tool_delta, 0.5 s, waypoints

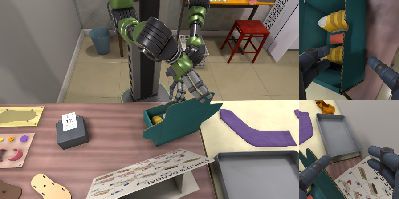R 189 414 351, 67 53 -52, -27 -47 -84, 62, tips 0 -40 146, 12 38 147, -12 39 146. L 155 704 552, -21 71 -67, -27 62 74, 61, tips 0 40 146, 12 -39 147, -12 -39 147. Base. Camera 795, 3 79 61, 100 -4 0

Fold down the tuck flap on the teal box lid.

R478502536501494523501t500500500i500500500m500500500 L500500500500500500501t500501500i500500500m500500500 B500500500
